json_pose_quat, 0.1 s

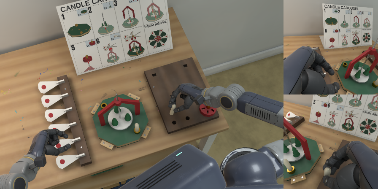R 434 -189 113, -8 56 -83, 99 13 -1, 7, tips 15 34 124, 25 55 126, 6 56 125, -11 43 56, -22 42 51. L 406 202 182, 6 -71 -70, -100 1 -9, 8, tips 15 -31 124, 16 -63 125, 6 -44 75, -10 -40 66, -21 -39 60. Base. Camera -37 88 1307, 42 -14 -90, -32 -95 -1
{"right": {"position": [0.434, -0.189, 0.113], "rotation": [0.225, -0.632, -0.717, -0.190], "gripper": 0.007, "thumb": [0.015, 0.034, 0.124], "index": [0.025, 0.055, 0.126], "middle": [0.006, 0.056, 0.125], "ring": [-0.011, 0.043, 0.056], "little": [-0.022, 0.042, 0.051]}, "left": {"position": [0.406, 0.202, 0.182], "rotation": [0.244, 0.638, -0.666, 0.299], "gripper": 0.008, "thumb": [0.015, -0.031, 0.124], "index": [0.016, -0.063, 0.125], "middle": [0.006, -0.044, 0.075], "ring": [-0.010, -0.040, 0.066], "little": [-0.021, -0.039, 0.060]}, "base": [0.000, 0.000, 0.000]}

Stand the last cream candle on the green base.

{"right": {"position": [0.477, -0.176, 0.132], "rotation": [0.245, -0.588, -0.749, -0.183], "gripper": 0.000, "thumb": [0.016, 0.042, 0.122], "index": [0.023, 0.050, 0.124], "middle": [0.006, 0.053, 0.124], "ring": [-0.010, 0.043, 0.056]}, "left": {"position": [0.407, 0.202, 0.182], "index": [0.014, -0.063, 0.126]}}
